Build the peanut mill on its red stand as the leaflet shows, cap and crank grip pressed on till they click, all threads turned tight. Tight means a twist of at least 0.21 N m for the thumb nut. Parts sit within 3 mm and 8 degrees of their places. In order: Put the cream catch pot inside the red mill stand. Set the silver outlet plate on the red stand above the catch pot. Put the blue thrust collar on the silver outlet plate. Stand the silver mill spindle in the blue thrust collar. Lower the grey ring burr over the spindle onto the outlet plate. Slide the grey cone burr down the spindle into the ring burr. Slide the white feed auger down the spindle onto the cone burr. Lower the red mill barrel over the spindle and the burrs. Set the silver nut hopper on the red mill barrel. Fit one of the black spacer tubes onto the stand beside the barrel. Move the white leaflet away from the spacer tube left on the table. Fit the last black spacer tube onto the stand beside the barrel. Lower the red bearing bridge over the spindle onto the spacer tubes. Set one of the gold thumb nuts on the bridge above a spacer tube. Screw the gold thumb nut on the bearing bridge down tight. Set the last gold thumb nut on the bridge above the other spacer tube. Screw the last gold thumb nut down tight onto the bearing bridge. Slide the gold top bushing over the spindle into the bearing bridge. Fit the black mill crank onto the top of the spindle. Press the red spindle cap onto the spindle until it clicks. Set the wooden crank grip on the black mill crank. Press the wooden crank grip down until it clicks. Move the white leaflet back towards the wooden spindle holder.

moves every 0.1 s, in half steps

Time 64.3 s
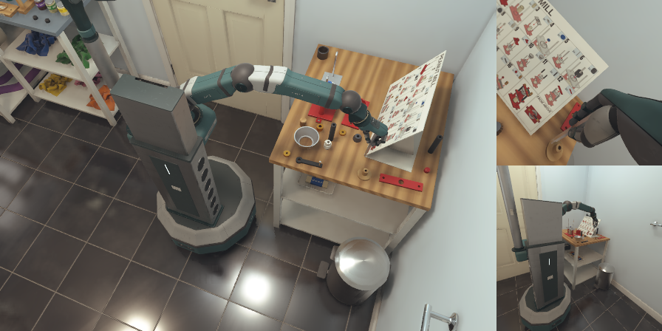C559 R599796453500600500596500472001t516538624i524555626m506553625e485738482

R497464608500484500500t500509497m499496498
R491466609502484501500i499493498m500497499
R486464610502484501500
R478464607500484500500
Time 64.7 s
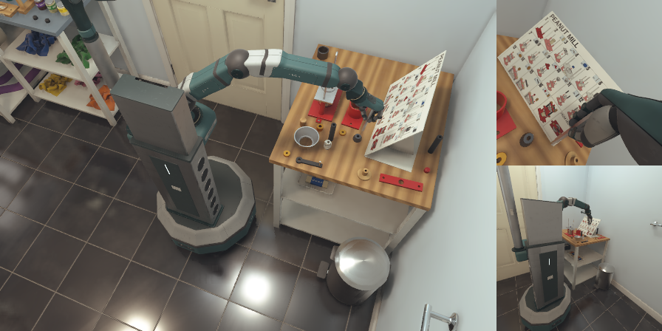C559 R597789475500600500599500483000t516539624i524554626m506553625e481731491

R470462604500484500500
R460462602502484501500
R454462600502486501500
R447462595502486501500
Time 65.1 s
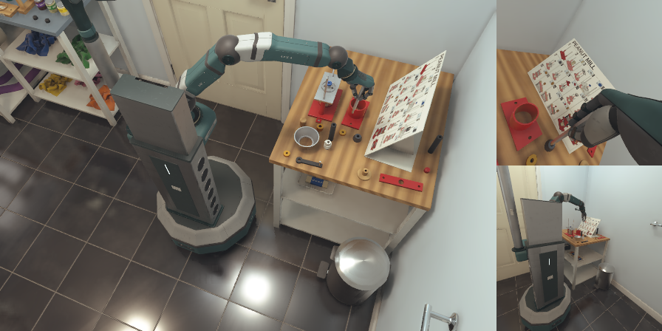C559 R590781495500600500600500494000t516539624i525553626m506553625e473722499

R440462592500484500500
R435462589500484500500
R430462585500486503500
R431462581500486503500
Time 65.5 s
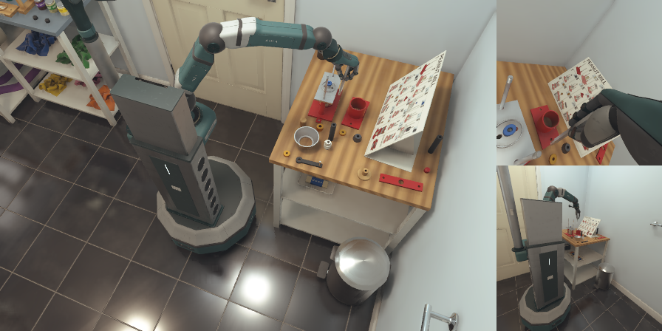C559 R577774513500600500600500505000t516539624i525553626m506553625e460714504

R435466574500486500500
R446472562500488500500
R460480550500490503500
R479492529
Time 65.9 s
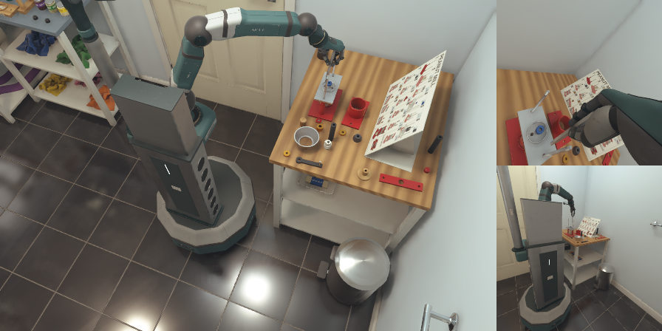C559 R566768525500600500599500513000t516539624i525553626m506553625e450709506

R494502513
R498508503
hold
R499502502
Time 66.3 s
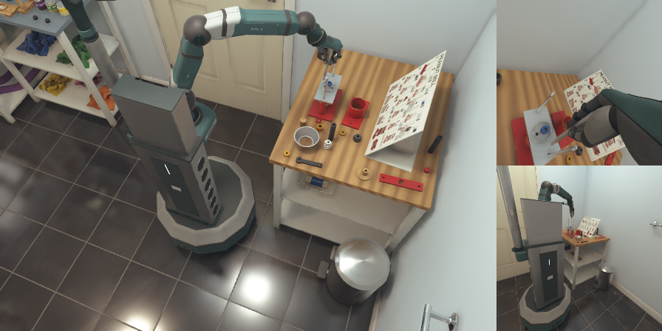C559 R565769526500600500599500514000t516539624i525553626m506553625e449709506

R502500501
hold
R500500500
R502502501
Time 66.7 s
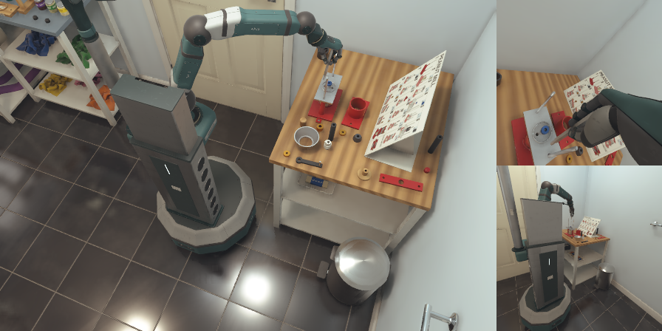C559 R565769527500600500599500514000t516539624i525553626m506553625e450709506

R509512509502500497500
R519526518503500492500
R525538527505500489500
R528542530507502490500
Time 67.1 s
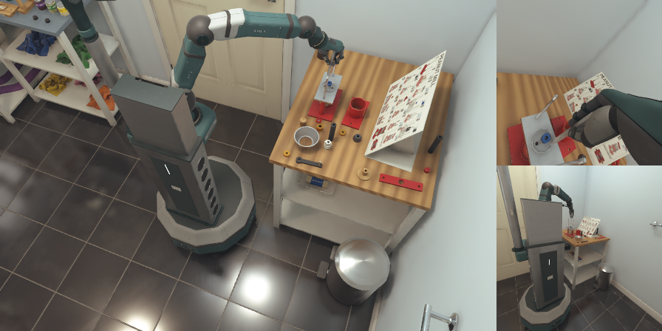C559 R569775531505600503599495514000t516539624i525553626m506553625e452710507

R519542521505502493500
R509540509502500497500
R500530503
R499524502
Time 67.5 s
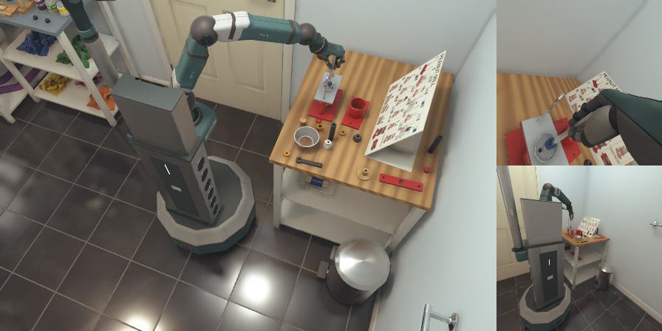C559 R571782533507600504599493513000t516539624i525553626m506553625e455711508

hold
R500504500
hold
hold
